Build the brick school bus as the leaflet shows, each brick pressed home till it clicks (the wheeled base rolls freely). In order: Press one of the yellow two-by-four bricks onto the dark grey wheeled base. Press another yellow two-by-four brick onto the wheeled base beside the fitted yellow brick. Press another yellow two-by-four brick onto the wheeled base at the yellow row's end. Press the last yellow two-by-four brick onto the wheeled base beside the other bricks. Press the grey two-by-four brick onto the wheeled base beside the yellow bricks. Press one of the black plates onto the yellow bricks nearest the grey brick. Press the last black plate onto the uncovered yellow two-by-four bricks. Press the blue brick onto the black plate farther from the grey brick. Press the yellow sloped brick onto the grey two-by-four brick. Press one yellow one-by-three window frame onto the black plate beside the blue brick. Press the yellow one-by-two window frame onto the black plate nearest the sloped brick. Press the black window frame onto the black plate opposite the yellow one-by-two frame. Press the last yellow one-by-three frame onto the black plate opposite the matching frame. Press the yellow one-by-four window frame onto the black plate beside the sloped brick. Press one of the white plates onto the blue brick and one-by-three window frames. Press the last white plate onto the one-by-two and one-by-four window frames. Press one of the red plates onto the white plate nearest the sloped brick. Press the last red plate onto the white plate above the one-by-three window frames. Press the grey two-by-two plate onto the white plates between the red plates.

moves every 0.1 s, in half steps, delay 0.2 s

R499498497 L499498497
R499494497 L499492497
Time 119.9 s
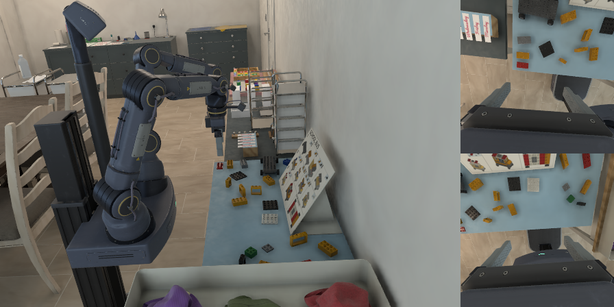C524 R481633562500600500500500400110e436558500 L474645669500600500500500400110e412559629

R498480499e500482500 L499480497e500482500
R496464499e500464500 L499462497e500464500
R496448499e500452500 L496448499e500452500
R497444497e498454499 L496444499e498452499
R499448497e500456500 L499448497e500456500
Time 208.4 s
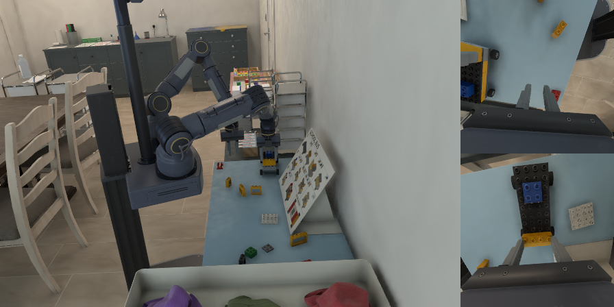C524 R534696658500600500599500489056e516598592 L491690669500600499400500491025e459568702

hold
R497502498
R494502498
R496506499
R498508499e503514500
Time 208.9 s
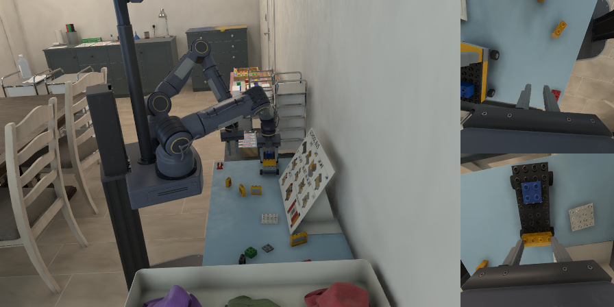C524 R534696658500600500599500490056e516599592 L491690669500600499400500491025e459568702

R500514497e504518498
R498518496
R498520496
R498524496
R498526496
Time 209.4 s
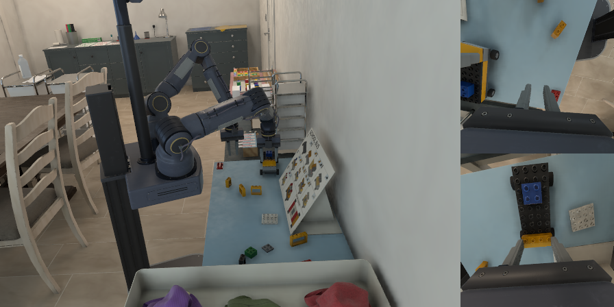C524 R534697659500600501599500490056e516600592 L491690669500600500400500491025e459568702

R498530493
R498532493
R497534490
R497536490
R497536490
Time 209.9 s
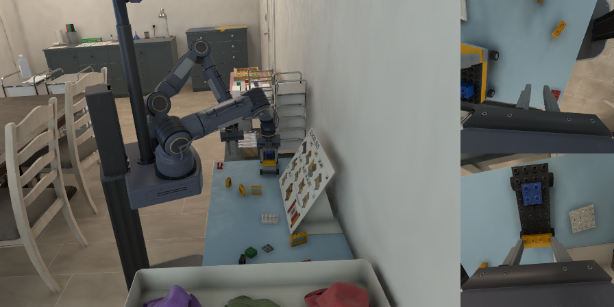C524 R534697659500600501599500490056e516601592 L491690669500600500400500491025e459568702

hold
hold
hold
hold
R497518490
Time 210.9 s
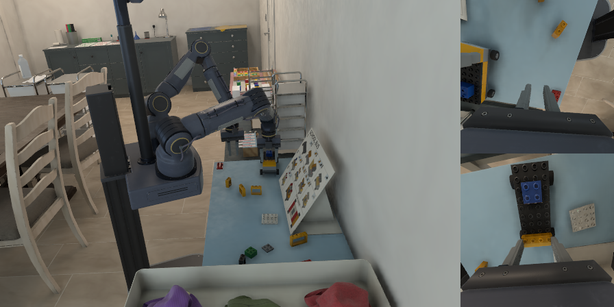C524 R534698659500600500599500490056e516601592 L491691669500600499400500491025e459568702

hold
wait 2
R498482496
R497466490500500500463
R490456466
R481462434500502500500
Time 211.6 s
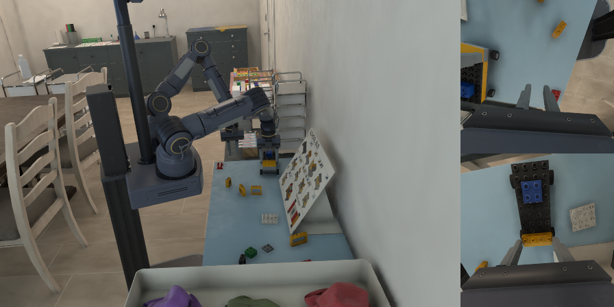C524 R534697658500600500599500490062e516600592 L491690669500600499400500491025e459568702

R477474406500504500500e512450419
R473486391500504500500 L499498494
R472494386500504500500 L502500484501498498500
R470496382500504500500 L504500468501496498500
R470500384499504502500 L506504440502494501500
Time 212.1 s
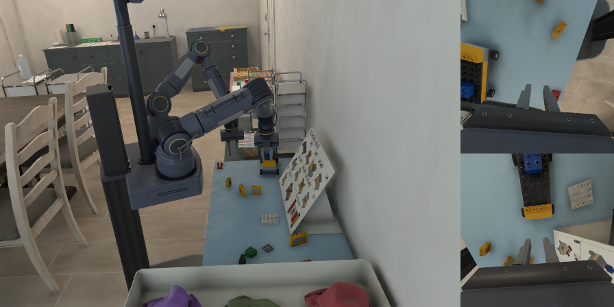C524 R529689642500600500599500488025e517587577 L491690669500600499400500491025e459568702

R470502384499504502500e490466419 L510504415500492500500
R470502384499504502500e487470419 L513506401500490500500
R469502386500504500500 L513506398500488500500
R469502386500504500500 L512508395500488500500
R471504387500504500500 L511508397500488500500e546522430
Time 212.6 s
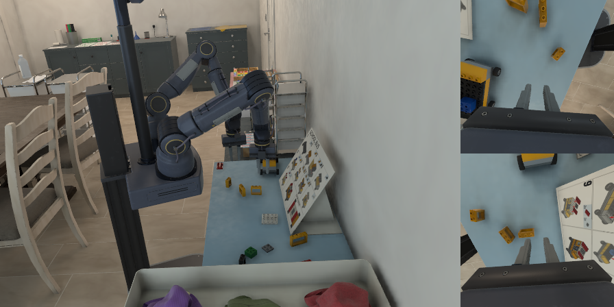C524 R522689612500600500599500484025e515576556 L493691653500600500401500486025e468569692

R469504386499504502500 L512510395500490500500
R470504384499504502500 L513514398500490500500
R471502387500504500500 L510522411498490499500
R469504386500504500500 L509532427498492499500
R470504389498504499500e457482437 L505534456
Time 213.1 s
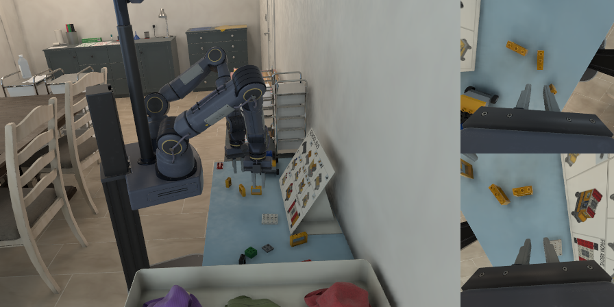C524 R515690583500600500598500481025e507568538 L497694627500600501403500476025e480574672

R469504386498504499500 L501532478500498500500
R469504386500504500500 L499520494
R471504390499504502500
R469506386
R469506386498504499500
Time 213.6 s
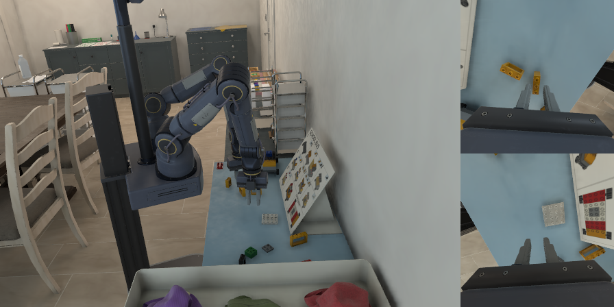C524 R508691554500600501597500477025e495562521 L498702615499600501404500472025e485581662

R469506386
R469508386500504500500
R471510387500504500500
R471512390500504500500
R473518398498504499500
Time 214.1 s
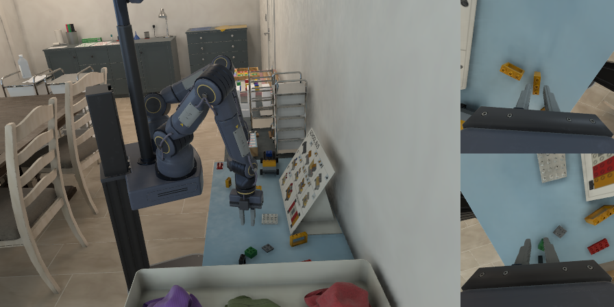C524 R500693524500600501597500474025e481560509 L498702616500600500404500472025e485581662

R474524407
R482530437
R489532465
R495522489
hold
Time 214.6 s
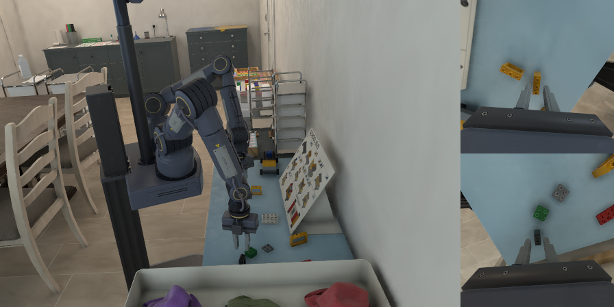C524 R494699500500600500596500471025e470566496 L498702616500600500404500472025e485581662

hold
hold
R497498500
hold
L498500503
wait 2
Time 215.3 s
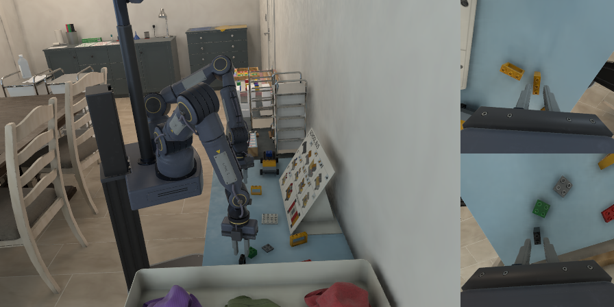C524 R494702498500600500596500471025e471568495 L498702616500600500404500472025e485581662

L497498500
hold
L497500500
L499510502
L500520503498498499500
L500528503
L499530502
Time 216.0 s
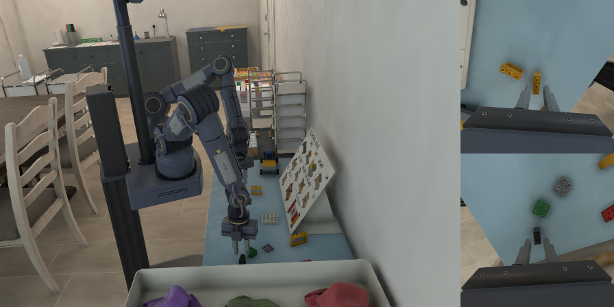C524 R494702498500600500596500471025e471568495 L498702616500600500404500472025e486582662

L499524502
L499512502
hold
L497500500
hold
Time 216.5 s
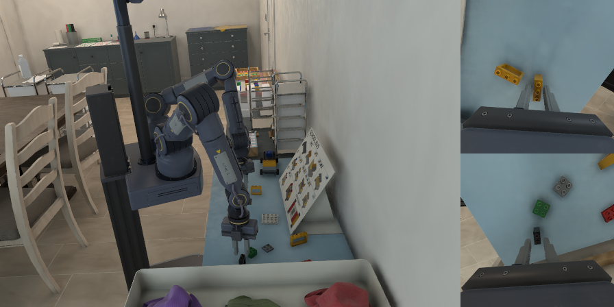C524 R494702498500600500596500471025e471568495 L499709616500600500404500471025e487586660

L499500502500500500482
hold
hold
L497498500
hold
hold
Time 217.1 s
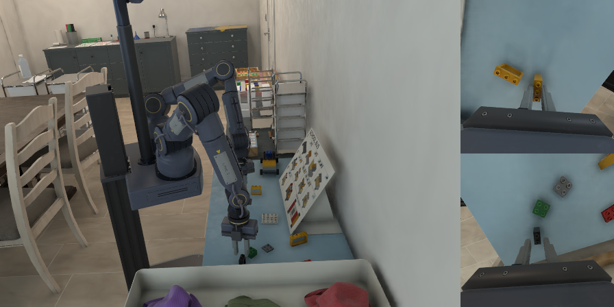C524 R494702498500600500596500471025e471568495 L499709616500600500404500471015e488586660

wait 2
L498484503
L500466510500502500500
L510452534500506500500e482472549
L520446561500510500500e474470573
L528448584500514500500e470474589
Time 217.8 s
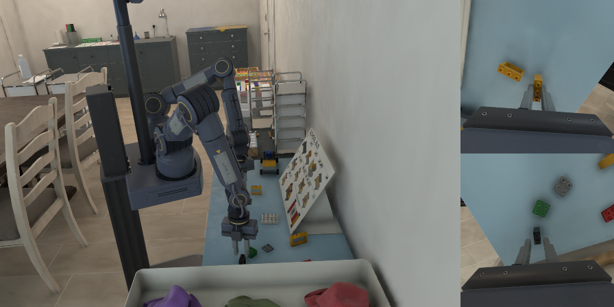C524 R494702498500600500596500471025e471568495 L499705617500600500404500472015e487584661

Re496502495 L534456592500516500500e468482585
L542464595501516498500e467490582
L547470591501514498500
L554470592500514500500
L556472590500514500500
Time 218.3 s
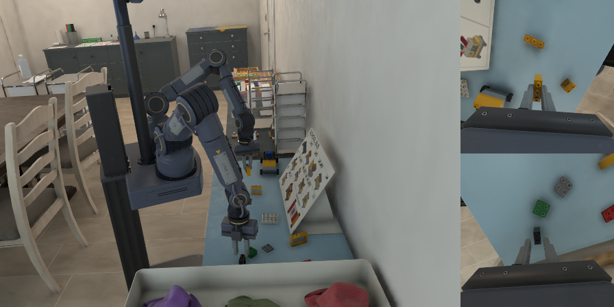C524 R494702498500600500596500471025e471568495 L508693639500600500401500484015e479578682

L558474590500514500500
L561474589501514498500
L561476586501514498500
L562478588501514498500
L562482588498514499500
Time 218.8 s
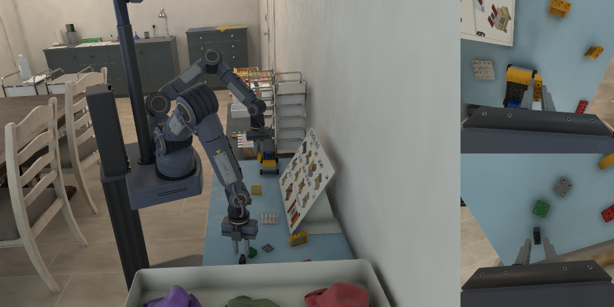C524 R494702499500600500596500471025e471568495 L523687662500600500400500496015e472580696

L564486586498512499500
L560494581501512498500
L551504569501510498500
L535516548501508498500
L517524527e508536506
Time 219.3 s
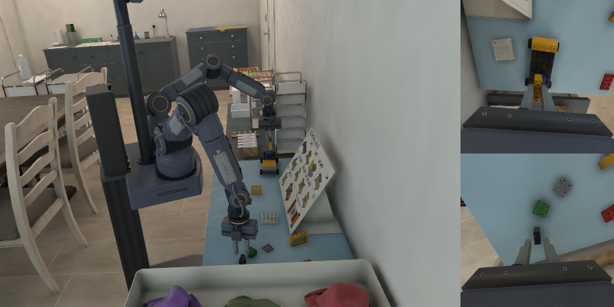C524 R494702499500600500596500471025e471568495 L539684683500600500400500507015e472587702

L505518511
hold
hold
hold
hold
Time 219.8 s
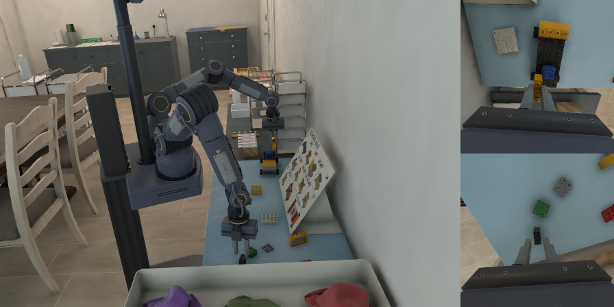C524 R494702499500600500596500471025e471568495 L543687688501600500400501510015e473594703

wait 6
L497508500
L497516500499500502500
L499520502
L499518502
L497516500
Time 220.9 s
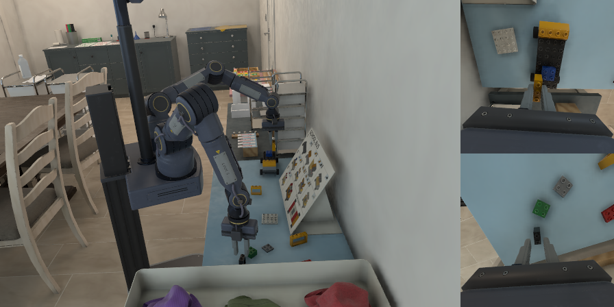C524 R494702499500600500596500471025e471568495 L543688688501600500400501510015e474595703

L494516501
L496510502
L497506500
L500502500
hold
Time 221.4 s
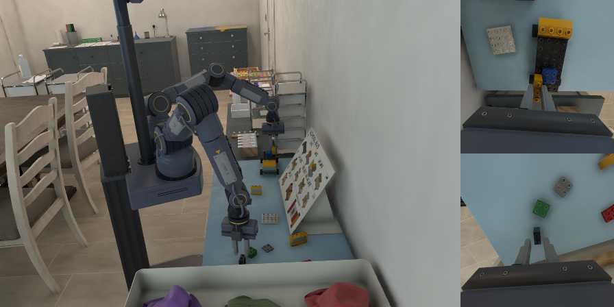C524 R494702499500600500596500471025e471568495 L543693688500600499400500510015e475598703

L499498502
L493500502
L494504501
L497508500
L499510502
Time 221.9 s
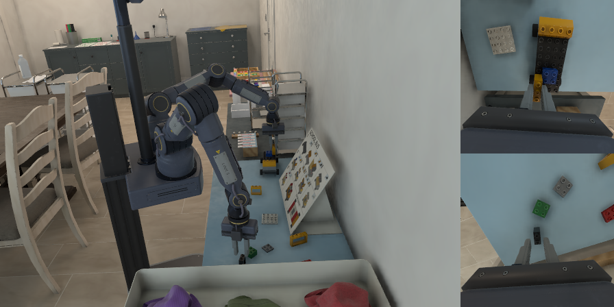C524 R494702499500600500596500471025e471568495 L543694688500600499400500510015e475598703

L499514502
L497516500
L497516500
hold
hold
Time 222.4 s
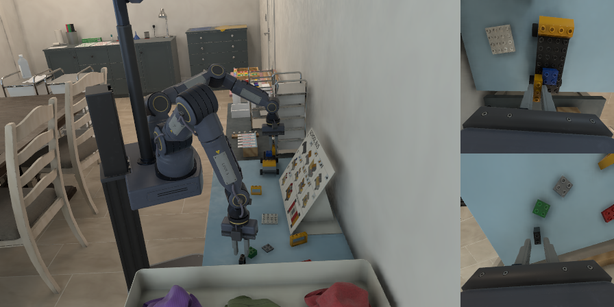C524 R494702498500600500596500471025e471568495 L543695688500600500400500510015e475599703

hold
L497508500
L497500500500500500510
L497500500500500500508
hold
hold
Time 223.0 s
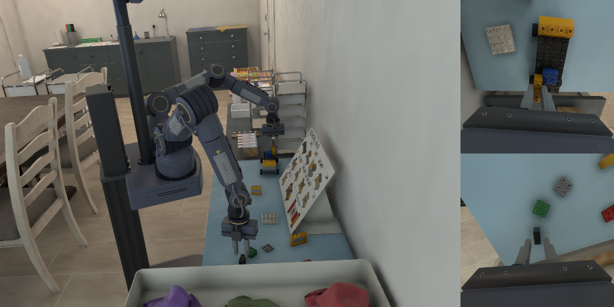C524 R494702499500600500596500471025e471568495 L543695688500600500400500510015e475599703

L497498500
hold
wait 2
L497482500
L497464500
L492454494500502500500
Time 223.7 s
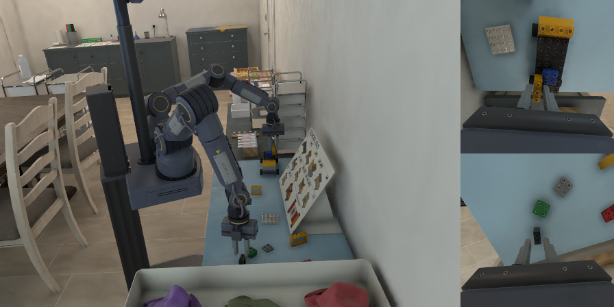C524 R494702499500600500596500471025e471568495 L543695688500600500400500510023e475598703

L483458485
L461470469500506500500
L441482452500510500500
L423494436500514500500e475458507
L414502428500514500500e482464501
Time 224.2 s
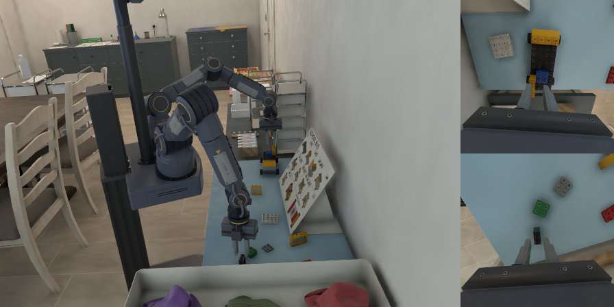C524 R494702499500600500596500471025e471568495 L538685683500600500401500513023e472590703

L410510427500514500500
L411512425500514500500
L410516427499514502500
L410516427499514502500
L411518428500514500500
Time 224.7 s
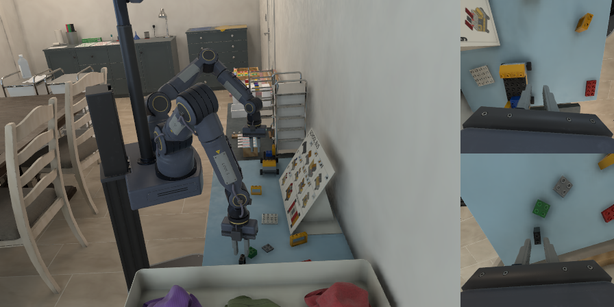C524 R494702499500600500596500471025e471568495 L518687667501600500403500524023e468580702

L411520425500516500500e518488466
L411522425500516500500e524496460
L413526426499514502500
L423532436499512502500
L434538447500510500500
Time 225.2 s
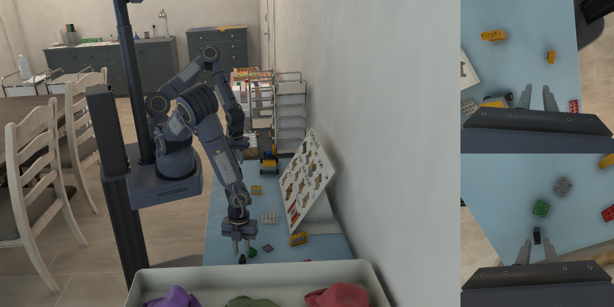C524 R494702499500600500596500471025e471568495 L494692646500600501407500537023e471575694

L456538465500506500500
L477532483500504500500
L492520497
L496508499
hold
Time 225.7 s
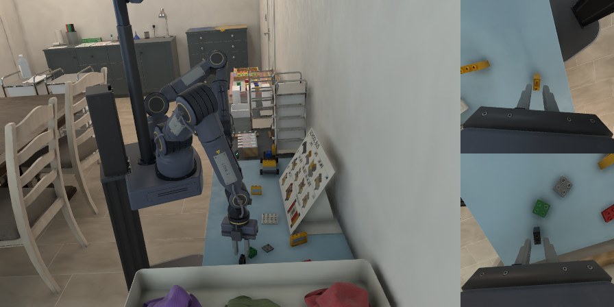C524 R494702498500600500596500471025e471568495 L482701636500600501410500543023e479579683

hold
L500510503498498499500
L503524502498496499500
L502534504
L500536503
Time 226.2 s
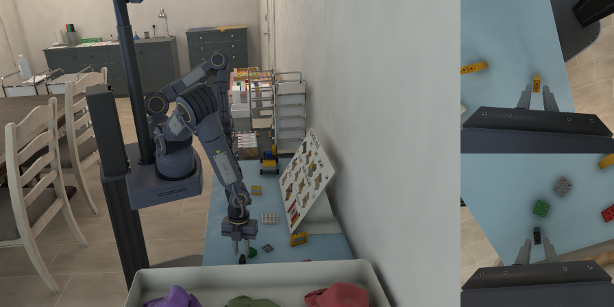C524 R494702498500600500596500471025e471568495 L483702636500600500410500543023e480581682

L499526502500500500500
L497514500
L499504502
hold
hold
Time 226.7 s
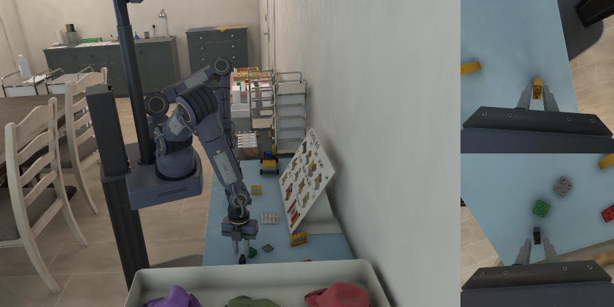C524 R494702498500600500596500471025e471568495 L483710636500600500409500542023e483587681

L497500500500500500485
hold
hold
L499498502
hold
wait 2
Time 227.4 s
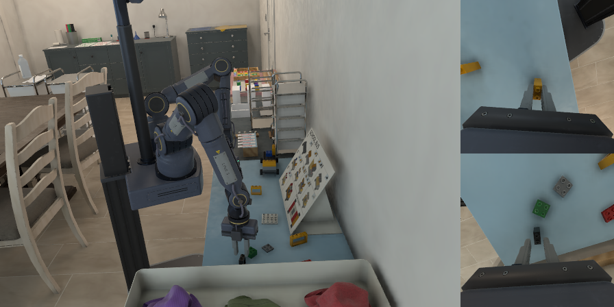C524 R494702498500600500596500471025e471568495 L483710636500600500409500542015e483587681

hold
L499484502
L504468505e485476514
L524452518500496500500e474466528
L546446531500492500500e465464541
L567450544500488500500
L578454552500486500500
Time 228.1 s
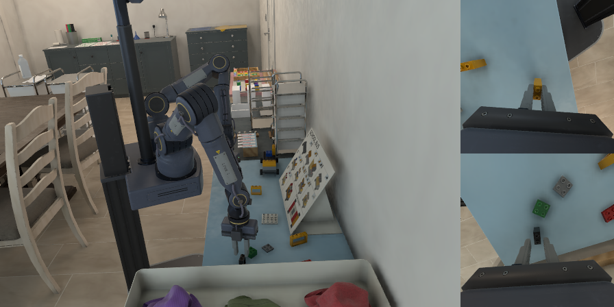C524 R494702498500600500596500471025e471568495 L485704638500600500409500541015e480582684

L583460556500486500500
L583466556500486500500
L585468557498486499500
L583470556500486497500
L583470556501486498500e497520520
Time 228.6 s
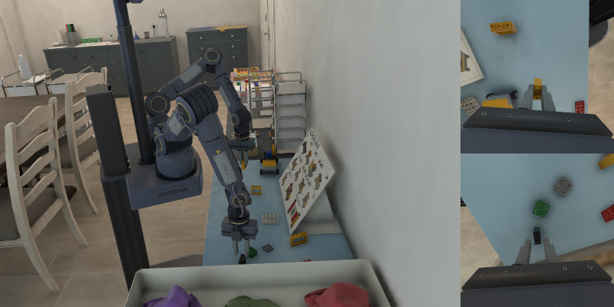C524 R494702499500600500596500471025e471568495 L505693650499600500405499530015e473578694

L586472555501486498500
L585476557500486500500
L583480556500486500500
L577488551500488500500
L567500544501490498500
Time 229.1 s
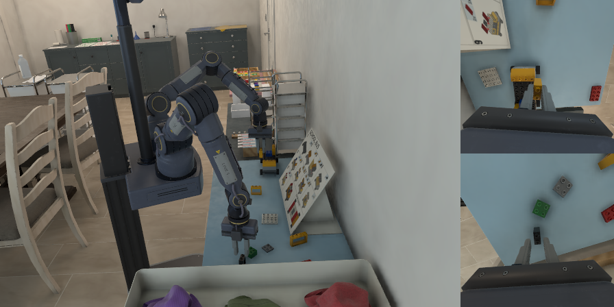C524 R494702499500600500596500471025e471568495 L527686664500600500402500518015e472583699

L543514529501492498500
L520522517
L505516506
hold
L497500500
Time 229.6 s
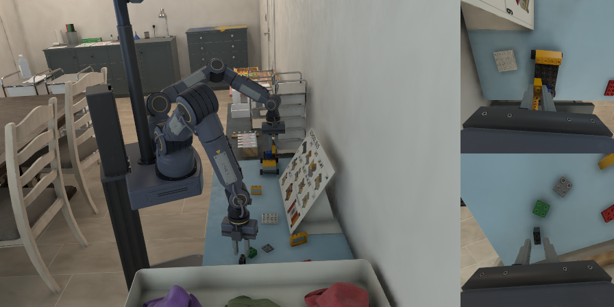C524 R494702499500600500596500471025e471568495 L541687673499600500400500510015e477591697

hold
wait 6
R499510502 L499506502
R499522502 L499514502498500499500
R499532502 L497520500
R497532500 L496518502
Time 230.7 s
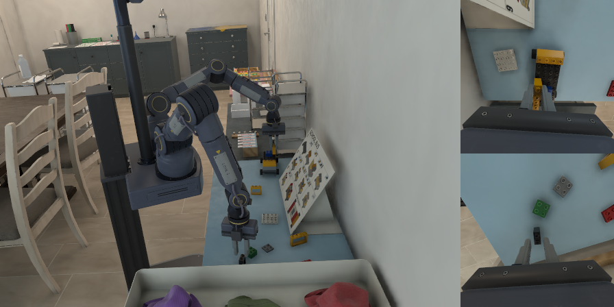C524 R494703499500600500596500471025e471569494 L542689674500600500401500510015e477592697

R499524502 L496518502
R500514500500500500482 L496516502
L496512502
R497500500
L500502500
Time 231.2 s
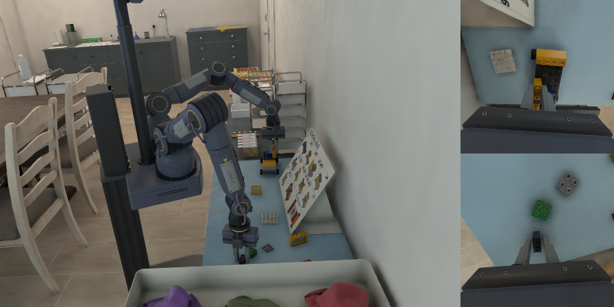C524 R494710499500600500596500471025e477575494 L541694674500600499401500510015e478595698

hold
L497500500
L493500502
L493502502
L496506502
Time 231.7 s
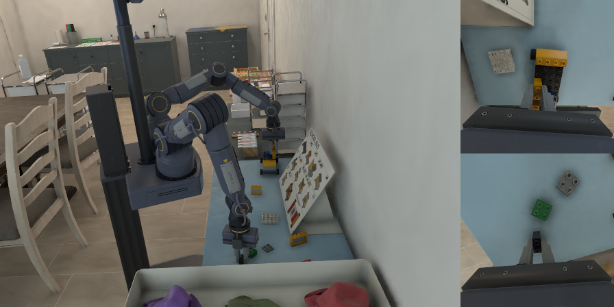C524 R494710499500600500596500471015e477575494 L541695674500600499400500510015e478596697

L497510500
L497512500
L497512500
L497514500
hold
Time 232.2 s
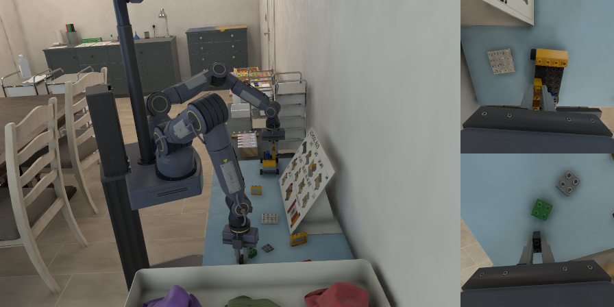C524 R494710499500600500596500471015e477575494 L541695674500600499400501510015e478596697

hold
hold
hold
R499498504
hold
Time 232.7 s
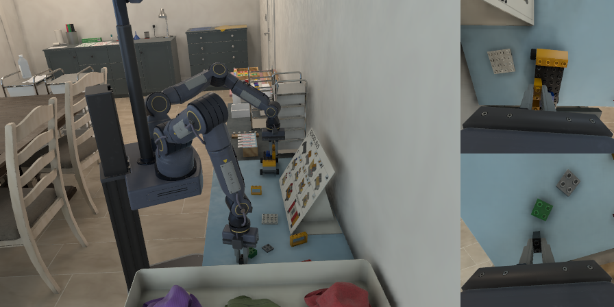C524 R494710499500600500596500471015e477575494 L541695674500600500400500510015e478596697

hold
L497514500500500500500
hold
hold
L497508500
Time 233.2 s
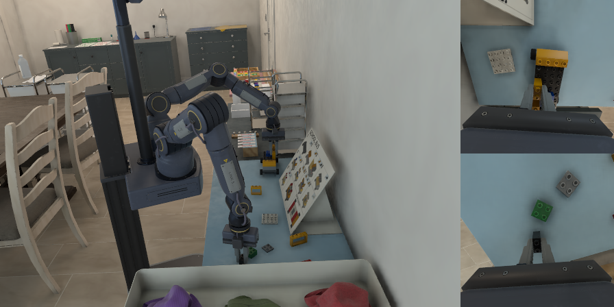C524 R494710499500600500596500471015e478575494 L541695674500600500400500510015e478596697

L497500500500500500510
L497500500500500500508
hold
hold
hold
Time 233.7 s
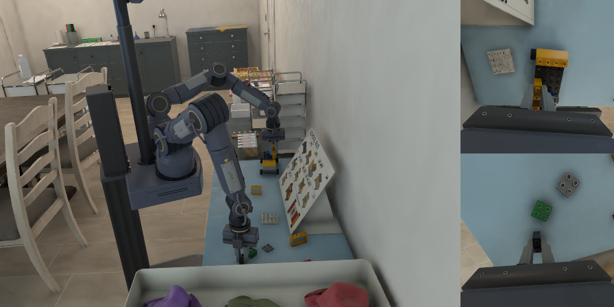C524 R494710499500600500596500471015e478575494 L541695674500600500400500510015e478596697

hold
hold
hold
hold
hold
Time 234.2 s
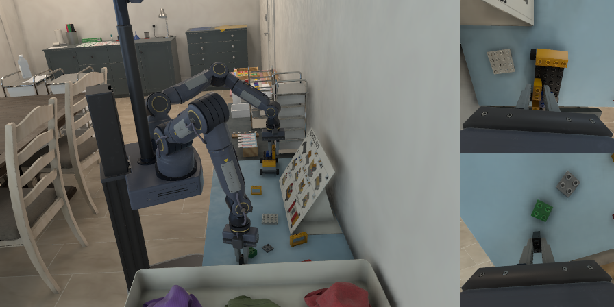C524 R494710499500600500596500471015e478575494 L541696674500600500400500510023e478596697

hold
R498480506 L498482503
R499462514 L496464502
R504446542 L493450500498498499500e486474509
R509442573500498500500 L486450499500496500500e483470510
R514446599500496500500 L468458499500490500500
